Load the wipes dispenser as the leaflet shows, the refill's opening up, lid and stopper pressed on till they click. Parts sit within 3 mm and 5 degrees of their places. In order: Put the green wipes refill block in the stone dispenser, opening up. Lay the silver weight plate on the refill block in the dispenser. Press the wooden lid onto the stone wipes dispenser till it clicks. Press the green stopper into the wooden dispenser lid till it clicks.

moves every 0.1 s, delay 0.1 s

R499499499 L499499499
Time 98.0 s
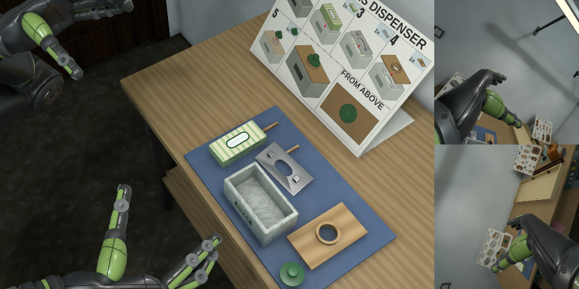C557 R488628311537503593587534464096t515488623i521606624m504606625r487607622l472604602e471644209 L461613369588505452454537419096t515512623i521394624m504394625r487393622l472396602e409686410

B504499495
B515495482
B529490465
B541486451
B547484444
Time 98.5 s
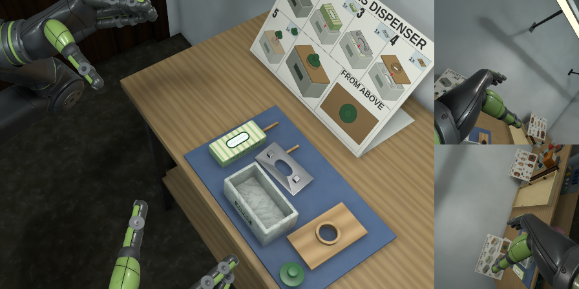C557 R496627302544503590585533458096t515488623i521606624m504606625r487607622l472604602e473644204 L474612362584505446448537423096t515512623i521394624m504394625r487393622l472396602e422686407

B546484444
B540486451
B530490464
B516495481
hold
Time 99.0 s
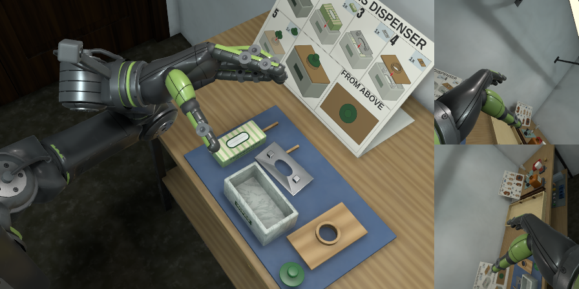C557 R521628277558503581576534445096t515488623i521606624m504606625r487607622l472604602e479644183 L509613339574506432436536433096t515512623i521394624m504394625r487393622l472396602e466686393

hold
hold
hold
hold
hold
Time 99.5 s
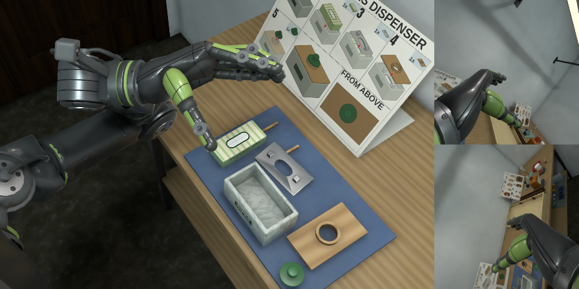C557 R520627276559503581576533444096t515488623i521606624m504606625r487607622l472604602e479644182 L508613339573505432435537433096t515512623i521394624m504394625r487393622l472396602e468686392

hold
hold
hold
hold
hold
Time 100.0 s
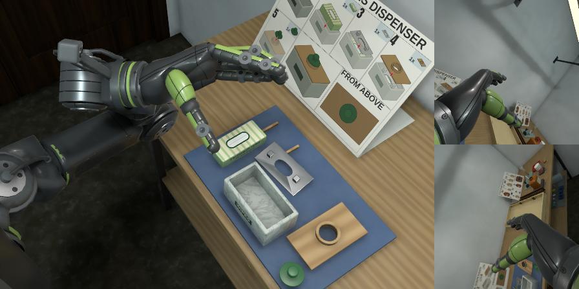C557 R520628276559503581576533444096t515488623i521606624m504606625r487607622l472604602e479644182 L509613339573505432435537433096t515512623i521394624m504394625r487393622l472396602e468686392

Li501500500r500511501l500502501
Li502500500m501500500r500542494l502524507
Li502500500m502500500r502563467l506554496
Lr503549448l507560468
Lr502521458l505536455
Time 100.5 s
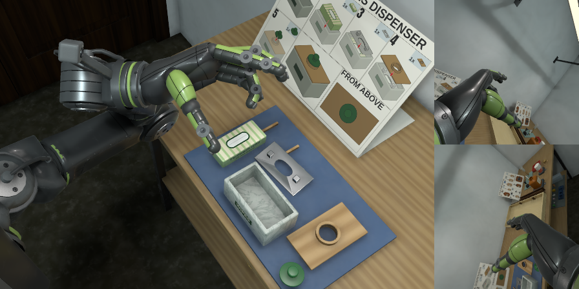C557 R521628276559503581576534444096t515488623i521606624m504606625r487607622l472604602e479644182 L509613339573505432435537433096t515512623i523395624m505394625r488440612l474425609e468686392

Ll501510466
hold
L499499499r500500498l500498496
Lr500500498l500499497
L501501500502500501500r500500498l501500498
L505504502504499503500r500500498
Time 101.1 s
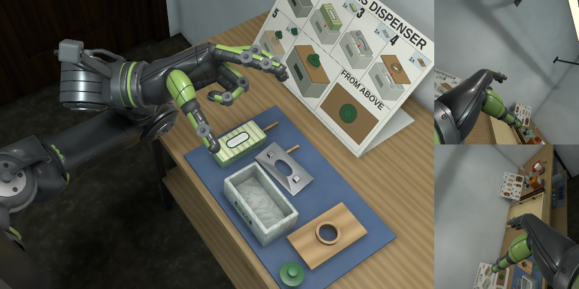C557 R521628276559503581576534444096t515488623i521606624m504606625r487607622l472604602e479644182 L509613339573505432435537433096t515512623i523394624m506394625r490460569l478461561e468686392

L508508504506499504500e497502501
L511512506509499506500e498504500
L515516508512499507500r500499499e495504502
L517520511514499509500e493503504
L518524513516499511500e493503504
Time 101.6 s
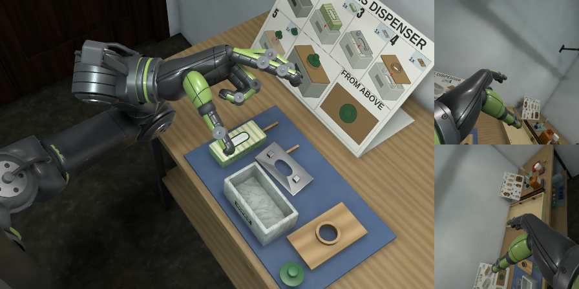C557 R521628276559503581576534444096t515488623i521606624m504606625r487607622l472604602e479644182 L514618341573518434433539437096t515512623i523394624m506394625r490461567l479461560e466687393

L518527516518500512500e492503505
L518532518520502513500e490504506
L518536520522504513500e489504506
L516539521522506514500e489504506
L513541523522508515500e489503506
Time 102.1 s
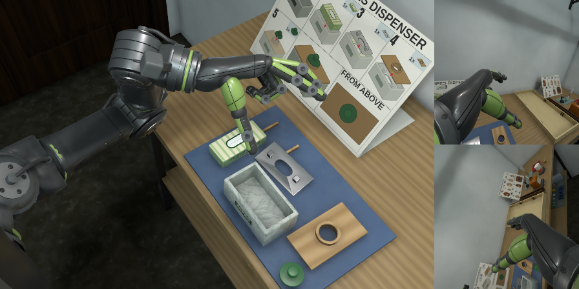C557 R521628276559503581576534444096t515488623i521606624m504606625r487607622l472604602e479644182 L526637352563558447422542454096t515512623i523394624m506394625r490460567l479461560e461689395

L510542525522511515500e488502506
L507543527522513514500e486502507
L504544528521515513500e486502507
L500544528520517513500e487502507
L497542529518519512500e487500507
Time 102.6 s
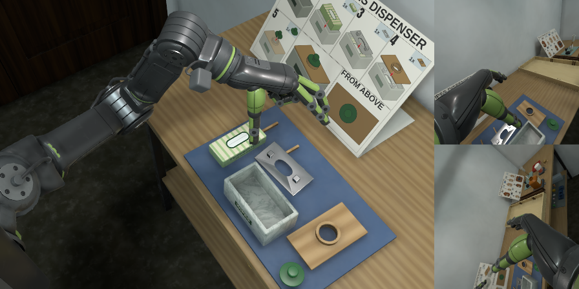C557 R521628276559503581576534444096t515488623i521606624m504606625r487607622l472604602e479644182 L530663367533589467406531488096t515512623i523394624m506394625r490460567l479461560e454691399

L494541529516520511500e487500506
L492538529514521509500
L490537528512522508500
L488534527510522506500
L488530526508521504500
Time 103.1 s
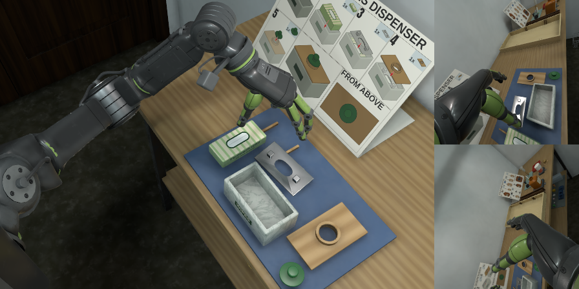C557 R521628276559503581576534444096t515488623i521606624m504606625r487607622l472604602e479644182 L526686384505599487405509531096t515512623i523394624m506394625r490460567l479461560e447691402

L487528525506520503500e489497506
L487525523505519502500e489496506
L487522521504517501500e491496505
L488518519503516500500e492496504
L489516517502514499500e493497503
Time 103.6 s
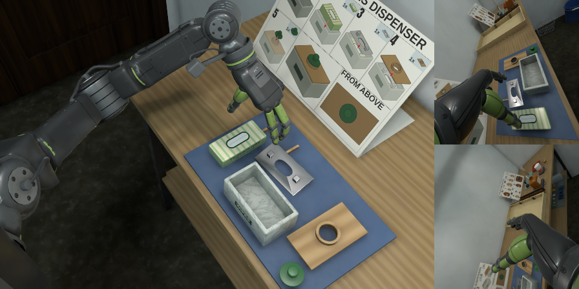C557 R521628276559503581576534444096t515488623i521606624m504606625r487607622l472604602e479644182 L520701398497600497422500563096t515512623i523394624m506394625r490460567l479461560e441690405

L490514514501512499500e494498502
L490511512501510499500e495498502
L492508510501508499500e496498502
L494506508500507499500e497497502
L495503504500505499500
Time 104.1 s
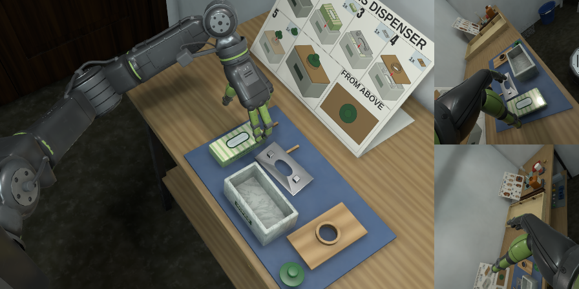C557 R521628276559503581576534444096t515488623i521606624m504606625r487607622l472604602e479644182 L515709406499600500438499578096t515512623i523394624m506394625r490460567l479461560e438689406

L497501502
hold
hold
hold
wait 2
L498497498
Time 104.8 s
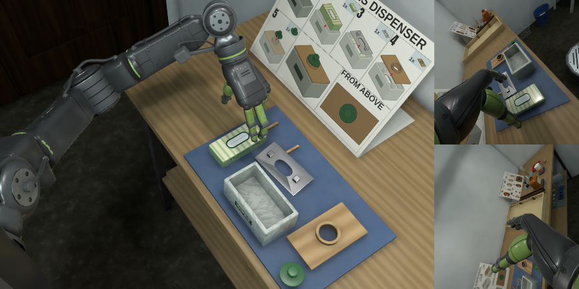C557 R521628276559503581576534444096t515488623i521606624m504606625r487607622l472604602e479644182 L514710408500600500441500581096t515512623i523394624m506394625r490460567l479461560e438688407

hold
hold
hold
L498511498t500489501i500515501m500512500
L498524497500501499500
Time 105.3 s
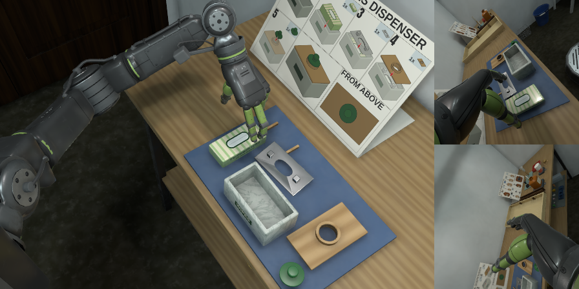C557 R521628276559503581576534444096t515488623i521606624m504606625r487607622l472604602e479644182 L514710407500600500441500581096t515512623i523394624m506394625r490460567l479461560e437688407

L498532497t500487501i500512500m500512500
L498532498t500495500m500505500
L498528498t500495500m500505500
L498522499t500495500i500503500m500502500r500500499l500500499
L499514499t501483500i500509500m500508499r500500497l500500498
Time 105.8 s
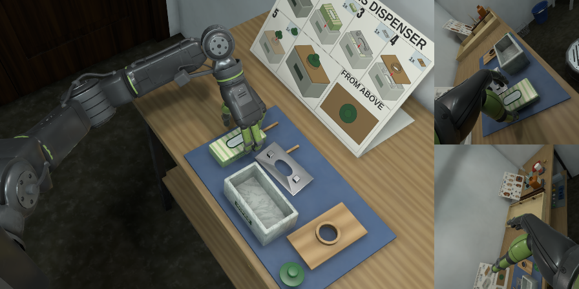C557 R521628276559503581576534444096t515488623i521606624m504606625r487607622l472604602e479644182 L513727407500600500442500581071t515497624i523411625m506410625r490460566l479461560e435696404

L499507499t500495500i500503500m500503500r500500499l500500499
Lt500503500i501497500m501500500r500500501l500500501
L499500498t499508500
Lt500505500i500497500m500498500
hold
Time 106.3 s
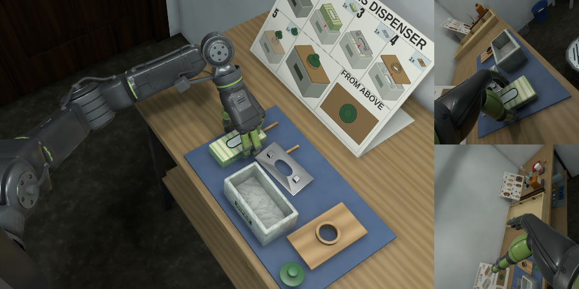C557 R521628276559503581576534444096t515488623i521606624m504606625r487607622l472604602e479644182 L513730406500600500442500581067t515494625i524412625m507412625r490460566l479461560e434698403

hold
Lt500495500i500506500m500506500
Lt500489500i500512500m500512500
L498498500t500489500i500512500m500512500
Lt500490500i500501500m500505500
Lt500493499i500502499m500502499r500500499l500500499
Lt501484498i499507499m500506498r500500497l501500497
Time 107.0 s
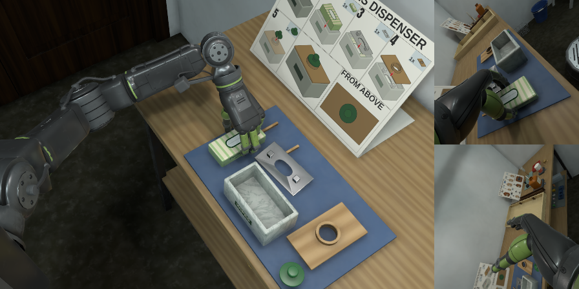C557 R521628276559503581576534444096t515488623i521606624m504606625r487607622l472604602e479644182 L513730406500600500442500581054t515489625i524420626m506420626r490460566l479461560e434698403

Lt502477496i499512498m500511497
L500492498501499500500i499512499r500500497l501499497
L500484498501496499500t501476496i499514498m500513497r500500497l501500497
L500474497500492499500t501477496r500500497l501500498
L499467495500488500500r500500497l500500498
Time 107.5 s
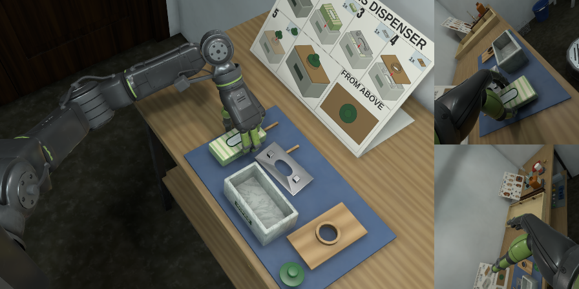C557 R521628276559503581576534444096t515488623i521606624m504606625r487607622l472604602e479644182 L513729406500600501441500581053t515487624i524420625m506420625r490460563l479461556e433697404

L500465493500485500500
L501467490500483500500r500499497l500500498
L502471487500482500500
L503475484500482500500t502476496l500499498
L504480482500482500500r500499498
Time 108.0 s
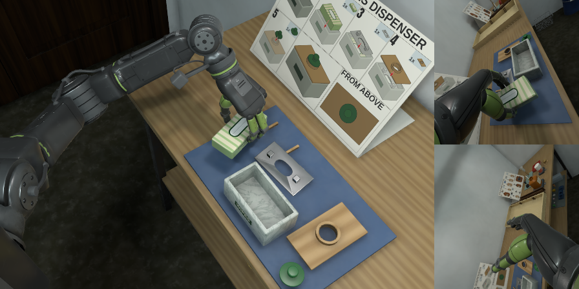C557 R521628276559503581576534444096t515488623i521606624m504606625r487607622l472604602e479644182 L514713403501600501422500563052t515488624i524420625m507420625r490460558l479461553e430695405

L504484481500482500500
L504488479500482500500
L505492478500482500500r499498499l500499499
L505495477500482500500
L505497476500482499500
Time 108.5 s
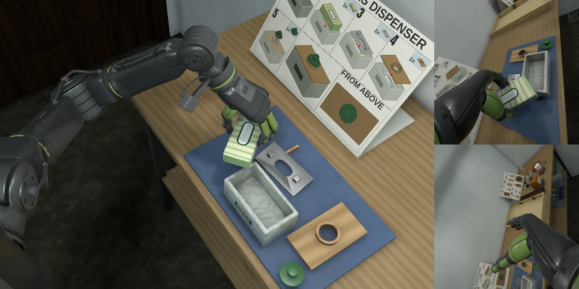C557 R521628276559503581576534444096t515488623i521606624m504606625r487607622l472604602e479644182 L517704392500600501405500530052t515488624i524420625m507420625r490458556l478459551e430694406

L505499476500482499500
L505501476500482500500
L505503477500482500500
L505505478500482499500
L505506479499482499500
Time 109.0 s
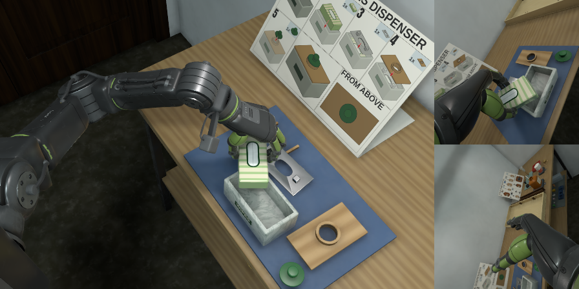C557 R521628276559503581576534444096t515488623i521606624m504606625r487607622l472604602e479644182 L520705380500600501400500496052t515488624i524420625m507420625r490457556l478459551e434693405

L504506480499482500500
L503505482500482500500
L503505483501482500500
L502505485500483500500
L502504488500484500500
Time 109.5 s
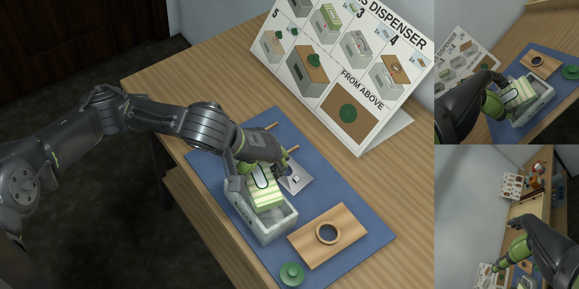C557 R521628276559503581576534444096t515488623i521606624m504606625r487607622l472604602e479644182 L522709370501600501406501466052t515488624i524420625m507420625r490457556l478459551e445698400

L501502491500487500500
L500500494500491500500
L500499497500495500500
L499499498
hold
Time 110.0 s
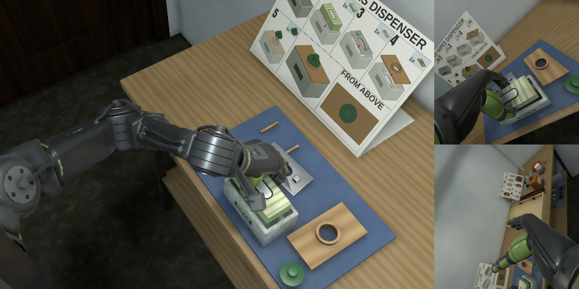C557 R521628276559503581576534444096t515488623i521606624m504606625r487607622l472604602e479644182 L524711366501600500417501445052t515488624i524420625m507420625r490457556l478459551e452701394

hold
L500502500
L501506501
L501510501
L501511500500501499500
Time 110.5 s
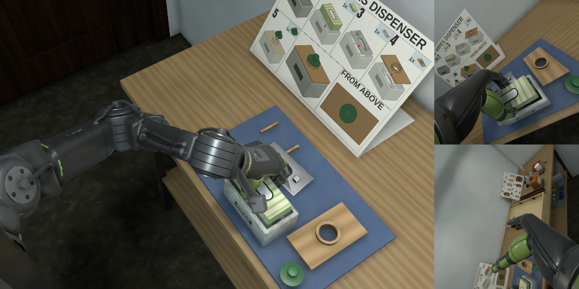C557 R521628276559503581576534444096t515488623i521606624m504606625r487607622l472604602e479644182 L524713366501600500417501445052t515488624i524420625m507420625r490457556l478459551e451702394

L500508499
L499505499
hold
hold
hold
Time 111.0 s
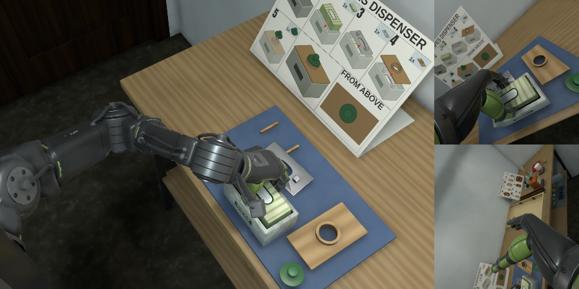C557 R521628276559503581576534444096t515488623i521606624m504606625r487607622l472604602e479644182 L524718366501600500416501445052t515488624i524420625m507420625r490457556l478459551e449703395

L499499500t501488499i500506500m499506499
Lt500499500i500501500m500501500
Lt500502500i500498500m500498500
Lt500504500i500496500m500496500
Lt500509500i500489500m500490500r500501502l500501501
Lt500519499i500479500m500479500r501503503l501502505
Lt500518499i500480499m500480500r500502506l500501504
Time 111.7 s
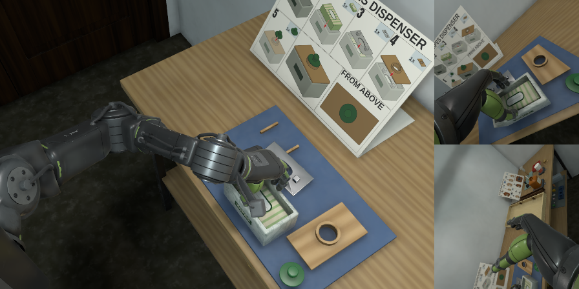C557 R521628276559503581576534444096t515488623i521606624m504606625r487607622l472604602e479644182 L525718366501600500416501445060t516492625i524417625m506417625r490457556l478459551e448703395

Lm500486500r500501504l500501503
Lt500505499l501500504
Lr500500502
L499496499500501500500t499500500i500501500m500501499r500500502l501500503
L500490499500505500500t500499500r500500502l500500502
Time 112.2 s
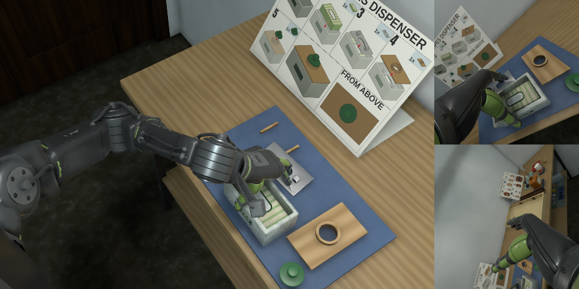C557 R521628276559503581576534444096t515488623i521606624m504606625r487607622l472604602e479644182 L525718366501600500416501445096t515512623i524395624m507394626r490460562l479461557e448703395

L500487501499510500500m500501500r500500502
L500486503498514500500r500500502
L501488505498517500500r500500502
L503490506498518500500
L504493508498519500500
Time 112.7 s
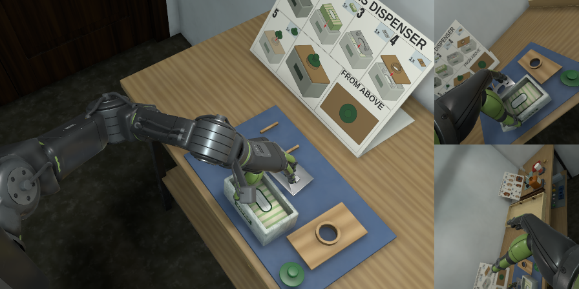C557 R521628276559503581576534444096t515488623i521606624m504606625r487607622l472604602e479644182 L525712367501600498407500463096t515511623i524396624m507395625r490460565l479461559e446699398

L504495509498519500500
L505496510498519500500
L505498512498519500500
L506500513498519500500
L506501513498519500500
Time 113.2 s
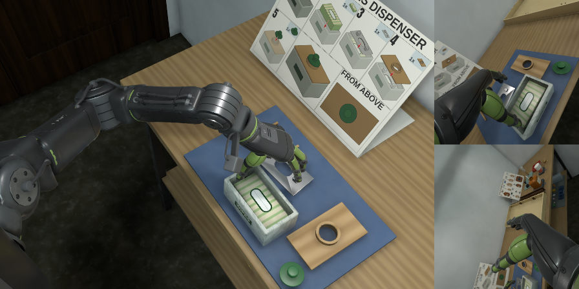C557 R521628276559503581576534444096t515488623i521606624m504606625r487607622l472604602e479644182 L528710373499600495400499498096t515511623i524396624m507395625r490460566l479461559e441695403

L507502513497519500500
L507503513498519499500
L507505513498519499500
L506507513498519500500
L506507513498519500500
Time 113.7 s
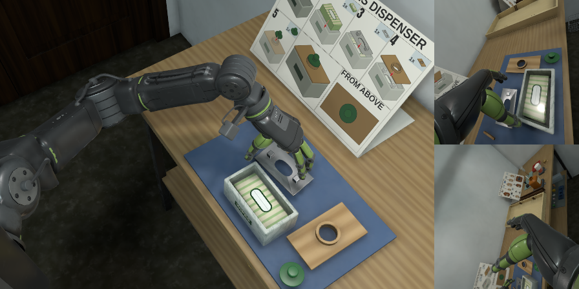C557 R521628276559503581576534444096t515488623i521606624m504606625r487607622l472604602e479644182 L532713380496600492406499534096t515511623i524396624m507395625r490460566l479461559e443693403

L506507512498519500500
L505507511499519500500
L505508510499519500500
L504509508498519500500
L503509507498518500500
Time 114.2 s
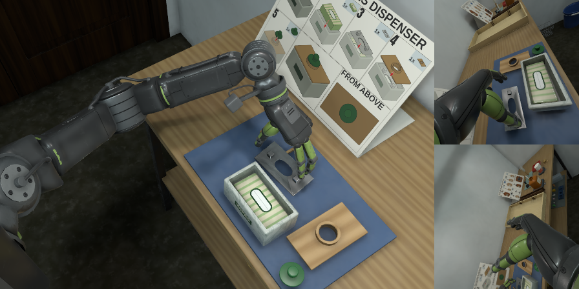C557 R521628276559503581576534444096t515488623i521606624m504606625r487607622l472604602e479644182 L536718387492599490424501565096t515511623i524396624m507395625r490460566l479461559e453693399

L503508505499516499500
L502507504499512499500
L500505502500507500500
hold
L499499499
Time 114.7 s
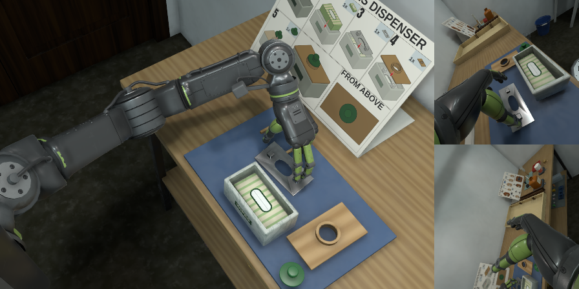C557 R521628276559503581576534444096t515488623i521606624m504606625r487607622l472604602e479644182 L537723390490599489442503582096t515511623i524396624m507395625r490460566l479461559e462690395

L499499499500500500500
hold
hold
hold
L499498499
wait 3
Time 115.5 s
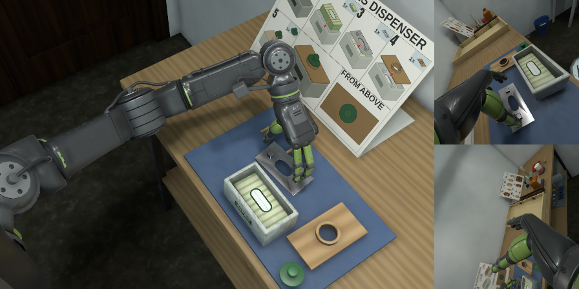C557 R521628276559503581576534444096t515488623i521606624m504606625r487607622l472604602e479644182 L537723390490599490443503582096t515511623i524396624m507395625r490460566l479461559e462690394

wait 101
L500507500
L500516500
L500519500
L501517501
L500512500
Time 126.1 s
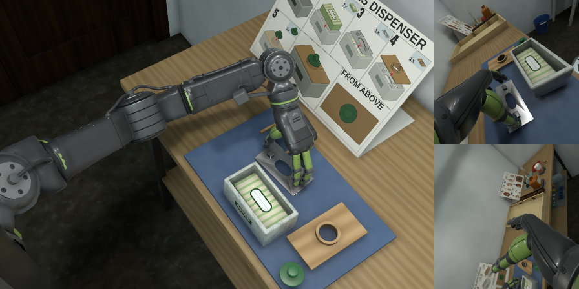C557 R521628276559503581576534444096t515488623i521606624m504606625r487607622l472604602e479644182 L538729391490599489443503582096t515511623i524396624m507395625r490460566l479461559e462692393

L499506499
L499501499
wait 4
L499499499
hold
hold
Lm499500499
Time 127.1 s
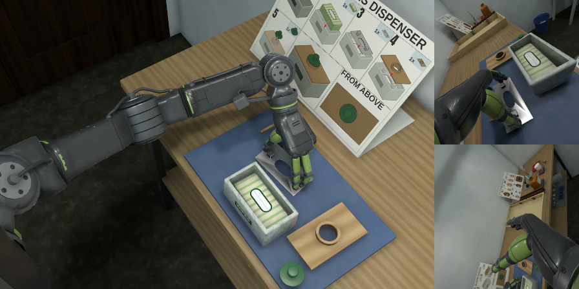C557 R521628276559503581576534444096t515488623i521606624m504606625r487607622l472604602e479644182 L538732391490599490443503582096t515511623i524396624m507395625r490460566l479461559e463693393

hold
hold
hold
hold
Lm500500501
hold
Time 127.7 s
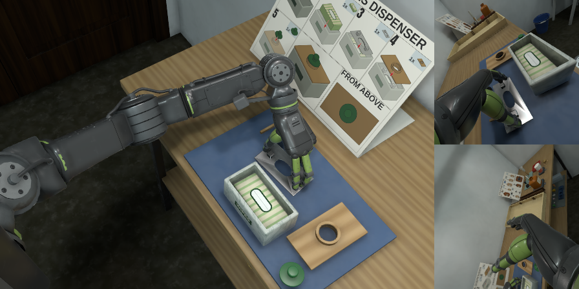C557 R521628276559503581576534444096t515488623i521606624m504606625r487607622l472604602e479644182 L538733391490599490443503582096t515511623i524396624m506395624r490460566l479461559e463693393

hold
hold
hold
Lt499499500
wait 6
Lt500498500
Lt501496500
Lm501501500
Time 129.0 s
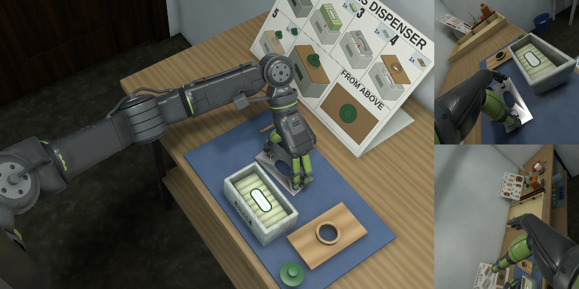C557 R521628276559503581576534444096t515488623i521606624m504606625r487607622l472604602e479644182 L538732391490599490443503582096t515511623i524396624m506395625r490460566l479461559e463693393

hold
Lt500497501
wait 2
Lm499501500
hold
Lt500498500
Lt500499500
hold
Lt500498501
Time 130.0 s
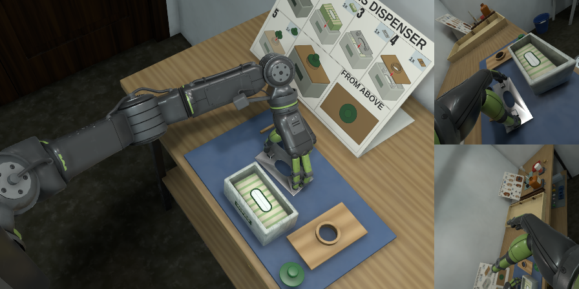C557 R521628276559503581576534444096t515488623i521606624m504606625r487607622l472604602e479644182 L538732391490599490443503582096t516508623i524396624m506396625r490460566l479461559e463693393

Lt500498501m499500501
hold
hold
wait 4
Lm500499499
Lt499499500
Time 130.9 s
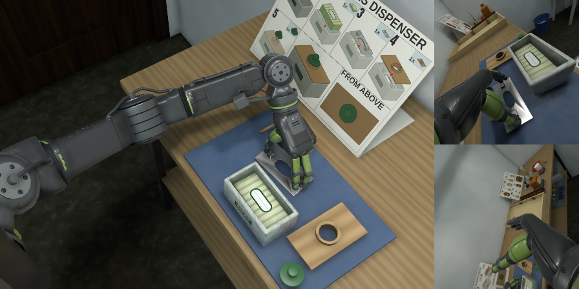C557 R521628276559503581576534444096t515488623i521606624m504606625r487607622l472604602e479644182 L538732391490599490443503582096t516508624i524396624m506395626r490460566l479461559e463693393

hold
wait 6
Lm500501501
hold
hold
hold
